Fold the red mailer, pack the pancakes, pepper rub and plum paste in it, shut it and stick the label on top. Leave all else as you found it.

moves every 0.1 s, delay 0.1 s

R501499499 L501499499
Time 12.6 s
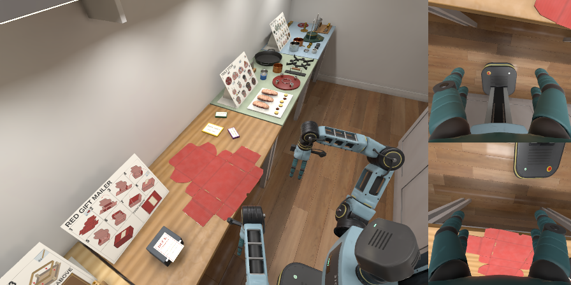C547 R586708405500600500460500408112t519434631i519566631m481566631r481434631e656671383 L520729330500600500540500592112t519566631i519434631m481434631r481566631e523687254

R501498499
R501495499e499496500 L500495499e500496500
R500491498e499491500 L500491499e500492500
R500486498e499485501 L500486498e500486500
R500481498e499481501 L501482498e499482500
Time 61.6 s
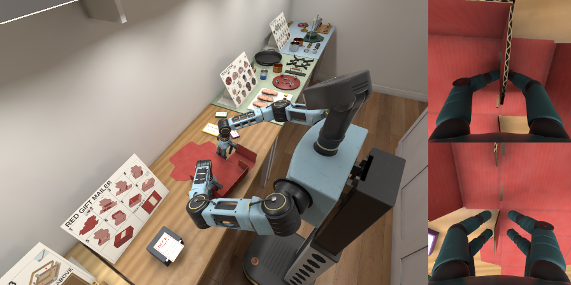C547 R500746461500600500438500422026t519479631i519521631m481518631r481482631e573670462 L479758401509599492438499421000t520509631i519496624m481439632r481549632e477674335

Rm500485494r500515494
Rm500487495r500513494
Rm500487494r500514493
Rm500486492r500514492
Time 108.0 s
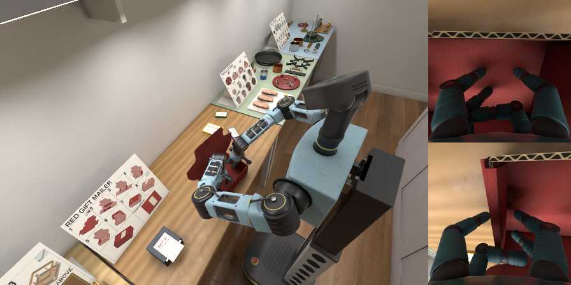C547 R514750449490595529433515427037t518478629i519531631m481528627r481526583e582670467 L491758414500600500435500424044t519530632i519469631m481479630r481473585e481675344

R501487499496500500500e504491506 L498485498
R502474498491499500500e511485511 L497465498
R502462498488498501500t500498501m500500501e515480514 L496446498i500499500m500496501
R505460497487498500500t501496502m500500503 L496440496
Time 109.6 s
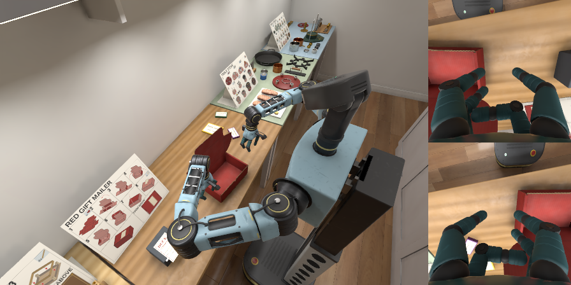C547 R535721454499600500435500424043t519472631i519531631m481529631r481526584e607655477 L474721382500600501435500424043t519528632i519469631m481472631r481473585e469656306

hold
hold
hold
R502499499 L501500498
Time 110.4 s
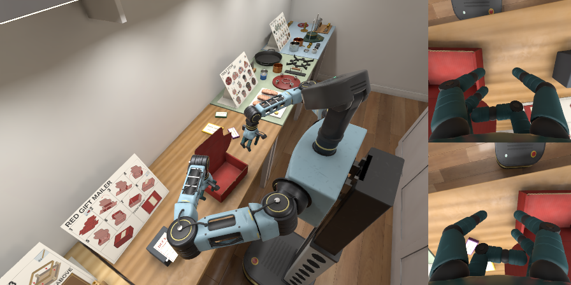C547 R535721454500600500435500424043t519472631i519531631m481529631r481526584e608655477 L474721382500600500435500424043t519528632i519469631m481472631r481473585e469655306

hold
R501482509500499500500t500490500i500507500m500509500r500469538 L499482485
R501464520t500478500i500518500m500521500r500427547 L498464472
R501449527500498500500t500468500i500530500m500532500r500417542 L497450461500499500500e507475462
R501446528t500471500i500530500m500531500r500432521 L498447459
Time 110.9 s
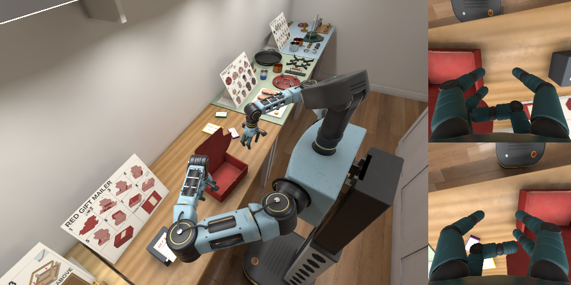C547 R535716457500600500436500423057t519464632i519536632m481535631r481508613e609653477 L473716378500600500435500424043t519528632i519469631m481472631r481473585e469653302

R500446529500498500500t500481499i500521499r500459502e505480502 L498446459
R500447530500498500500r500479497e502480501 L497447459499499499500
R500447530r500489497e499481501 L497447459
R500447530500498500500e497483500 L497447459499499499500e511487479
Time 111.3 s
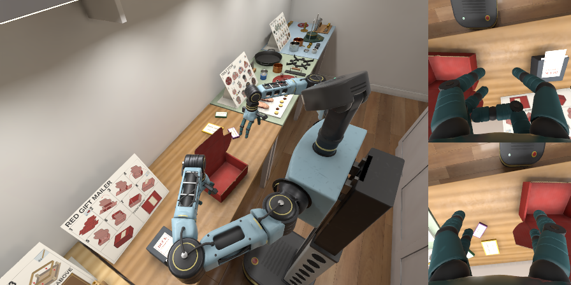C547 R535695469499600500438499422112t519434631i519565631m481566631r481438632e612644478 L472695362499600501436500423043t519528632i519469631m481472631r481473585e476644284

R501447529e495484499 L497447459499499499500e519490472
R501451527501498499500e493484499 L497450461
R501465519e493489499 L498465472e512494483
L500482485
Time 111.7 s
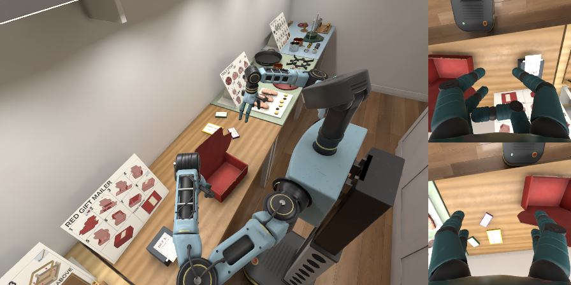C547 R536677479500600499439499421112t519434631i519566631m481566631r481434631e610639478 L470677349500600501437501422043t519528632i519469631m481472631r481473585e482642274

hold
hold
R501500500
hold
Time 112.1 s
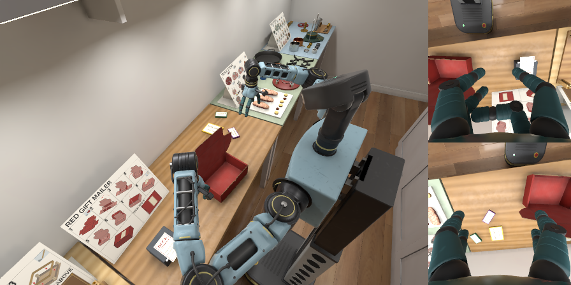C547 R535675480500600500439500420112t519434631i519566631m481566631r481434631e610639478 L470675347500600500437500422043t519528632i519469631m481472631r481473585e482641274

hold
B502499501
B509497503
B518493505
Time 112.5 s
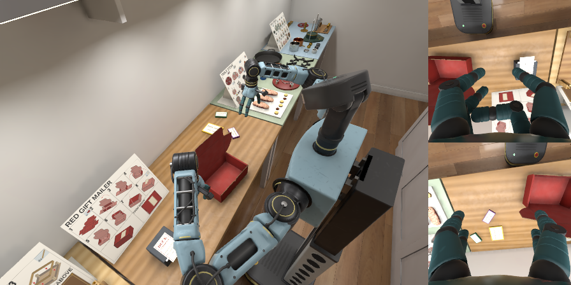C547 R535674481500600501440501420112t519434631i519566631m481566631r481434631e608639479 L470675347500600500437500422043t519528632i519469631m481472631r481473585e482641275

B528489508
B537486511
B544483514
B550481516
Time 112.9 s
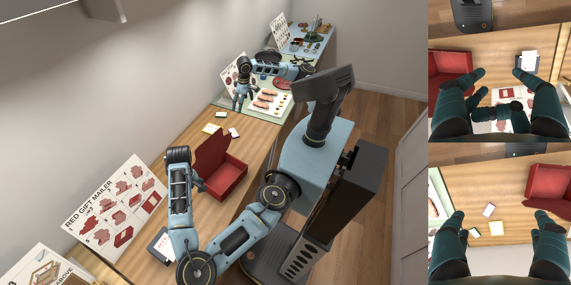C547 R523675493500600500442500418112t519434631i519566631m481566631r481434631e597639493 L462675357500600500440500420043t519528632i519469631m481472631r481473585e476641285

B554479517
B556479517
B556479517
B555479517
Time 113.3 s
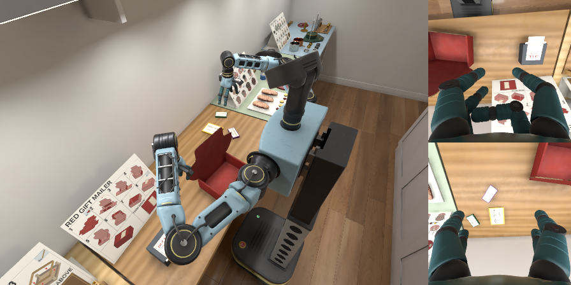C547 R503675511500600500446500416112t519434631i519566631m481566631r481434631e577639514 L449675372500600500444500417043t519528632i519469631m481472631r481473585e467641300

B552480516
B547482515
B540485513
B532488510
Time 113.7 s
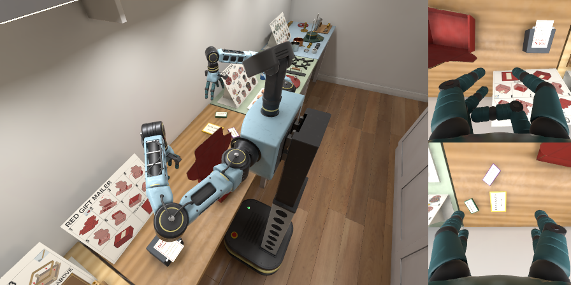C547 R485675525500600500450500413112t519434631i519566631m481566631r481434631e560639532 L437675385501600500447500415043t519528632i519469631m481472631r481473585e459641313

B522491507
B513495504
R502498497500500501500
hold
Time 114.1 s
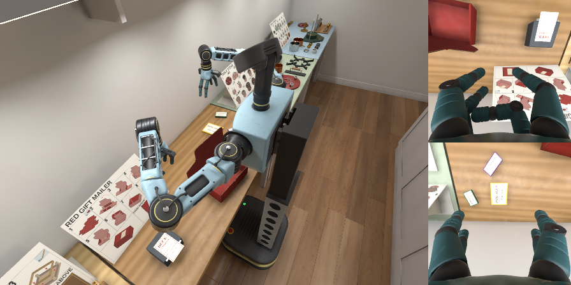C547 R480675530500600500451500413112t519434631i519566631m481566631r481434631e554638537 L434675388500600500449500414043t519528632i519469631m481472631r481473585e456641317

R501499498
hold
hold
hold
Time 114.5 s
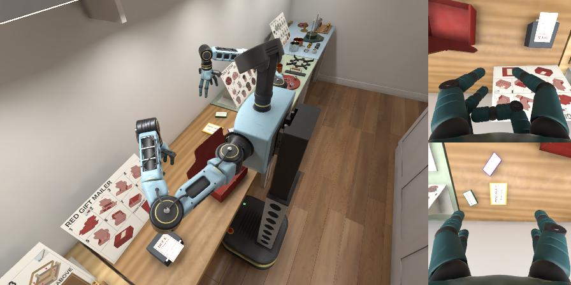C547 R480675529500600500451500413112t519434631i519566631m481566631r481434631e554639537 L434675388500600500449500414043t519528632i519469631m481472631r481473585e456641317

hold
hold
hold
hold
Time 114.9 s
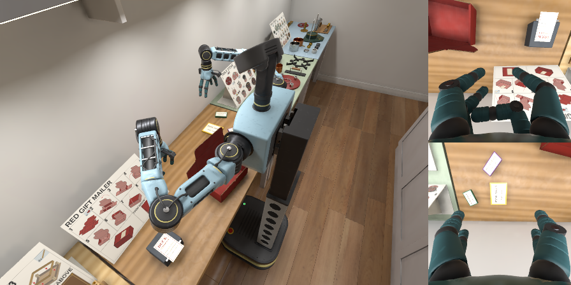C547 R480675529500600500451500413112t519434631i519566631m481566631r481434631e554639537 L434675388500600500449500414043t519528632i519469631m481472631r481473585e456641317

hold
R501522500
R501544500
R502561500
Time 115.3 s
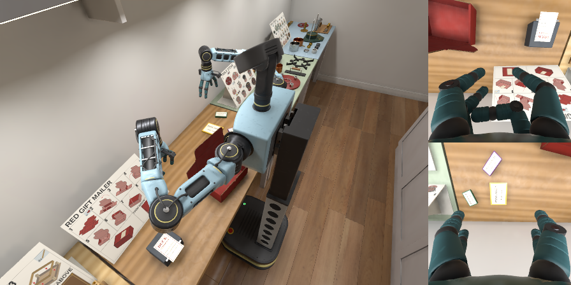C547 R480681529500600500451500413112t519434631i519566631m481566631r481434631e555641537 L434675388500600500449500414043t519528632i519469631m481472631r481473585e456641318

R502564501
R502565501
R501565501e500519499
R501565500e500516499
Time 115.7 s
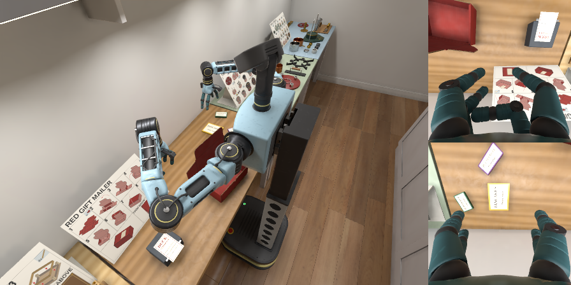C547 R480704530500600500451500413112t519434631i519566631m481566631r481434631e556648537 L434675388500600500449500414043t519528632i519469631m481472631r481473585e456641317

R501565500500501501500
R502566500
R502565501
R502565500
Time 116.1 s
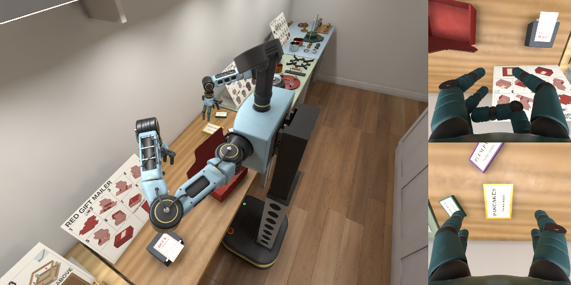C547 R480727530500600500450500413112t519434631i519566631m481566631r481434631e554655537 L434675388500600500449500414043t519528632i519469631m481472631r481473585e456641318

R501561500
R501543500
R501522500
hold
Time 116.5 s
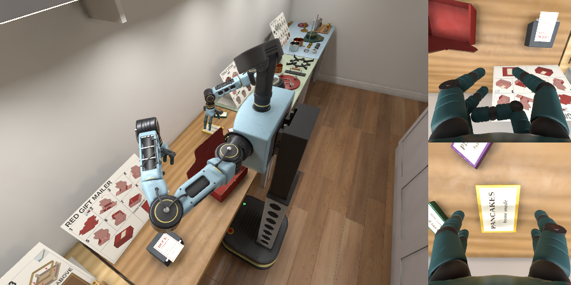C547 R480744530500600500451500413112t519434631i519566631m481566631r481434631e552661535 L434675388500600500449500414043t519528632i519469631m481472631r481473585e456641318

hold
hold
hold
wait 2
R500499501
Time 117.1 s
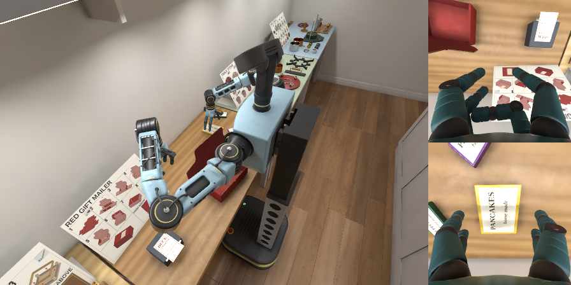C547 R480744530500600500450500413112t519434631i519566631m481566631r481434631e552661535 L434675388500600500449500414043t519528632i519469631m481472631r481473585e456641318

hold
hold
hold
R500511501
R499523502
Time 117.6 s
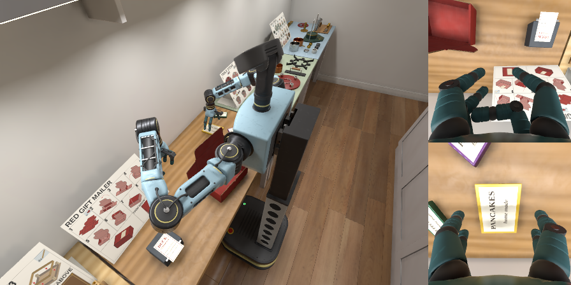C547 R480744530500600500450500413112t519434631i519566631m481566631r481434631e551662535 L434675388500600500449500414043t519528632i519469631m481472631r481473585e456641318

R500530502
R500528501
R501525500
R501523500e490507495
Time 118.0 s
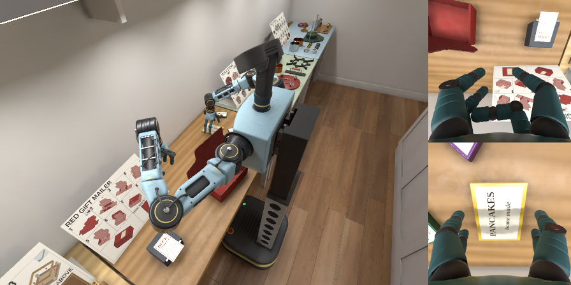C547 R479754531500600500450500413112t519434631i519566631m481566631r481434631e548666533 L434675388500600500449500414043t519528632i519469631m481472631r481473585e456641318

R501516500e492504496
Re495502498
hold
hold
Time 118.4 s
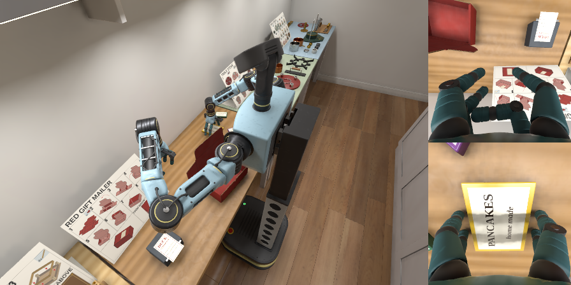C547 R479759531500600500450500413112t519434631i519566631m481566631r481434631e547667532 L434675388500600500449500414043t519528632i519469631m481472631r481473585e456641317

hold
Rt500506500i500494500m500494500r500506500
Rt500512500i500488500m500488500r500512500
Rr500512500
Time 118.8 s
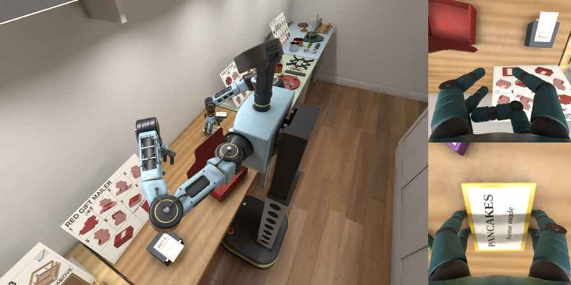C547 R479759531500600500450500413105t519440632i519561632m481561632r481439631e547667532 L434675388500600500449500414043t519528632i519469631m481472631r481473585e456641318

Rt500511500i500489500m500489500r500511500
Rt499500500i500499500m500499500r500500501
Rt500511502i500481503m500482503r500518503
Rt500524502i500461501m500462501r500537501
Rt500534500i500449496m500449496r500551495
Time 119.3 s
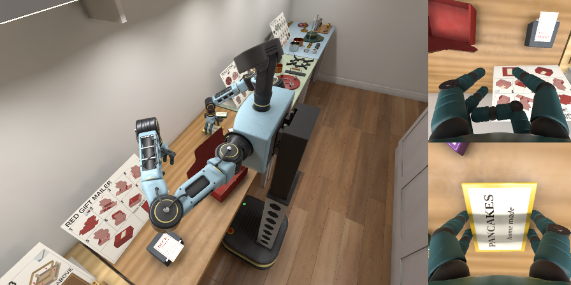C547 R479759531500600500450500413094t519445631i519555632m481555632r481445632e547667532 L434675388500600500449500414043t519528632i519469631m481472631r481473585e456641317

R501498500t500533499i500450495
R501491500
R501481500
R501466500
R500452500
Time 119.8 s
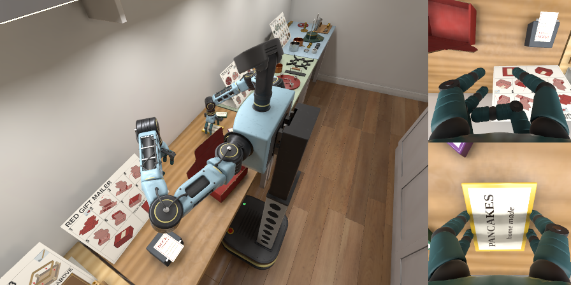C547 R479755531499600500450500413093t519446631i519555632m481555632r481445632e549665533 L434675388500600500449500414043t519528632i519469631m481472631r481473585e456641318

R501442499500501499500
R501436499
R501434500500502499500
R500433500499502500500e509475506
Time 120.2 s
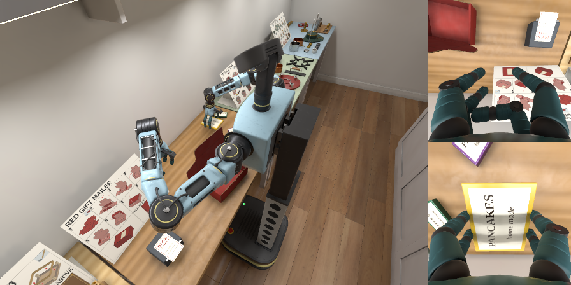C547 R479735531500600501450500414093t519446631i519555632m481555632r481445632e554657536 L434675388500600500449500414043t519528632i519469631m481472631r481473585e456641317

R500433500499502500500
R500433499499502500500
R501433499500502499500
R501433499500502499500
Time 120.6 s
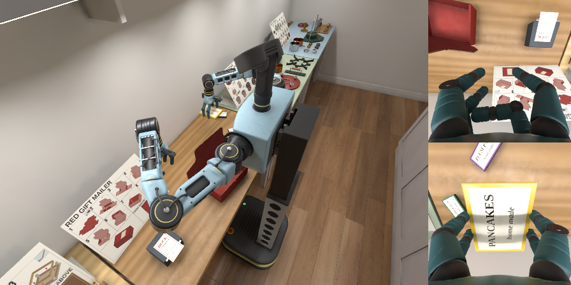C547 R479712531499600500447499415093t519446631i519555632m481555632r481445632e556649537 L434675388501600500449500414043t519528632i519469631m481472631r481473585e456641318

R501433500500502499500
R501434498499502499500
R500439493500502499500e493481499
R499447485500502499500e488481498
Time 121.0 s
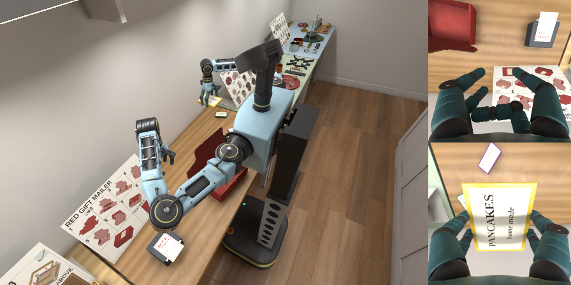C547 R479690531499600500445500416093t519446631i519555632m481555632r481445632e555643537 L434675388500600500449500414043t519528632i519469631m481472631r481473585e456641318

R498461471500503500500e488485498
R497474457e484491497
R496486445499502500500e481492496
R496493438500502499500e477495495
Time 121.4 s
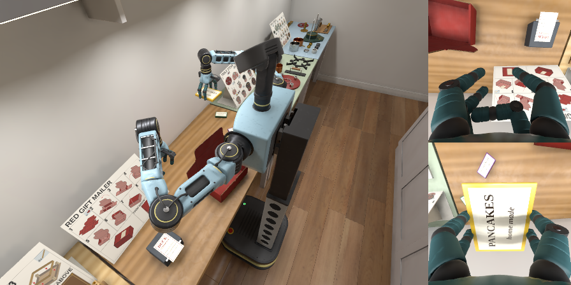C547 R478677521499600500443500418093t519446631i519555632m481555632r481445632e551639537 L434675388500600500449500414043t519528632i519469631m481472631r481473585e456641317

R496497434499502499500
R496498433499502500500
R496499433499502500500
R496499433499502500500
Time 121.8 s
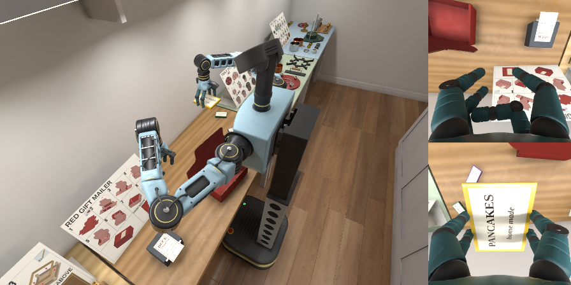C547 R476676498500600501441501420093t519446631i519555632m481555632r481445632e540637534 L434675388500600500449500414043t519528632i519469631m481472631r481473585e456641318

R496499433499502500500
R496499433499502500500e459493478
R496499433499502500500e459490474
R496499433499502500500
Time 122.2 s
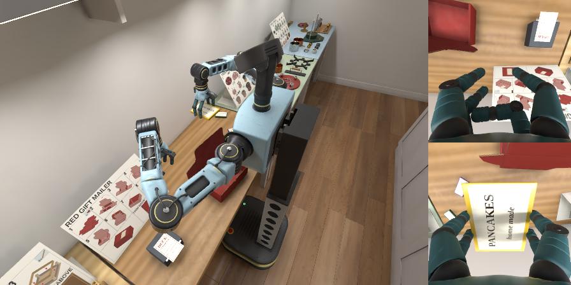C547 R474675475500600501438501421093t519446631i519555632m481555632r481445632e526635526 L434675388500600500449500414043t519528632i519469631m481472631r481473585e456641318

R496498433499502501500
R496498433499502501500
R496498433499502501500
R497499437
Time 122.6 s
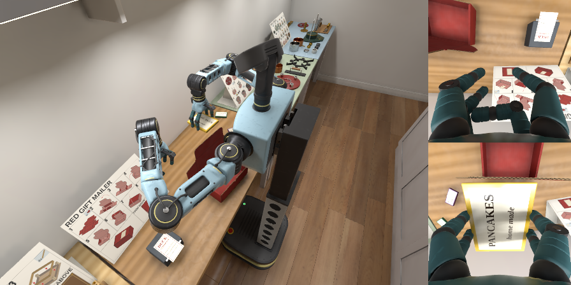C547 R472675452500600501436501423093t519446631i519555632m481555632r481445632e511632513 L434675388500600500449500414043t519528632i519469631m481472631r481473585e456641318

R499499455
hold
hold
hold
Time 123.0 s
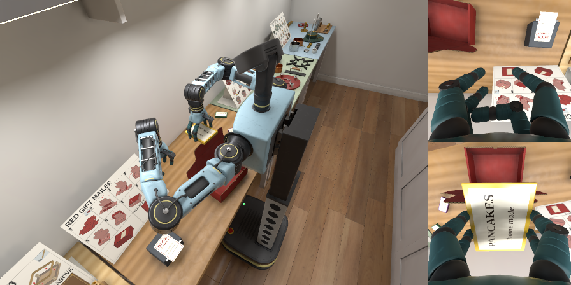C547 R471675438500600501436501423093t519446631i519555632m481555632r481445632e506631505 L434675387501600500449500414043t519528632i519469631m481472631r481473585e456641318

R501499501499501500500
hold
hold
R502500499 B499500500
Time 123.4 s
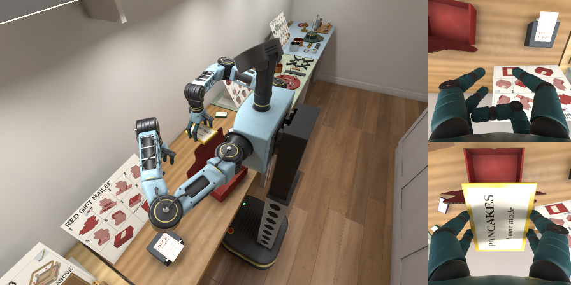C547 R471675438500600500435500424093t519446631i519555632m481555632r481445632e506631505 L434675388500600500449500414043t519528632i519469631m481472631r481473585e456641318

B490500500
B475499499
B460499498
B451499498
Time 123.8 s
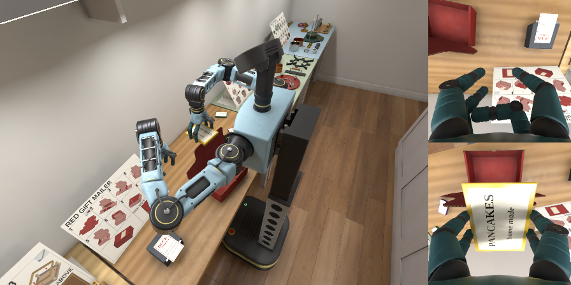C547 R475676436501600500435500424093t519446631i519555632m481555632r481445632e514631501 L438676386501600500448500414043t519528632i519469631m481472631r481473585e464641313

Rt500533499r499548494 B449499499
B456499499
B471499499
hold
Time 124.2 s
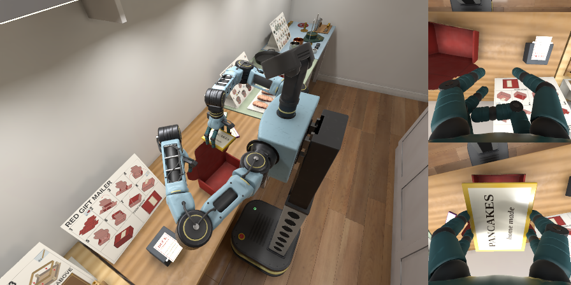C547 R496674424499600500435500424093t519446631i519555632m481555632r481446632e530632492 L458674374500600500448500414043t519528632i519469631m481472631r481473585e478641305

hold
hold
hold
hold
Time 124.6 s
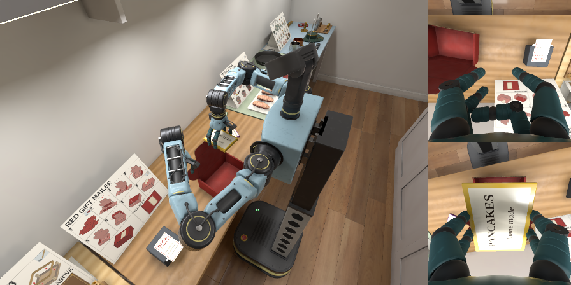C547 R494676426501600500435500424093t519446631i519555632m481555632r481446632e530632493 L456676376501600500448500415043t519528632i519469631m481472631r481473585e478641305

hold
hold
hold
hold
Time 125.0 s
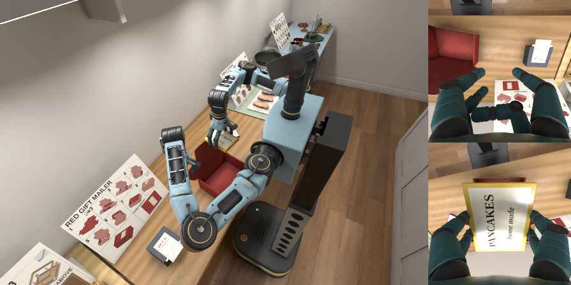C547 R495675425500600500435500424093t519446631i519555632m481555632r481446632e530631492 L458675375500600500448500415043t519528632i519469631m481472631r481473585e479641305

hold
hold
hold
R503520499
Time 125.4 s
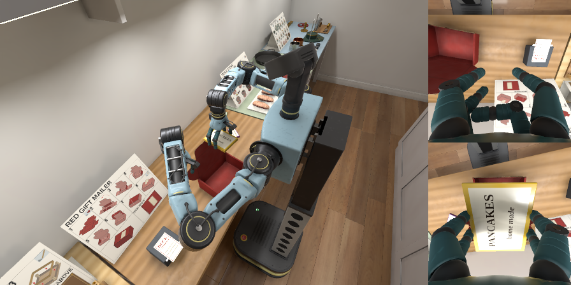C547 R495675425500600500435500424093t519446631i519555632m481555632r481446632e530631492 L457675375501600500448500415043t519528632i519469631m481472631r481473585e479641305

R503542500
R503559500
R503563500
R503563500
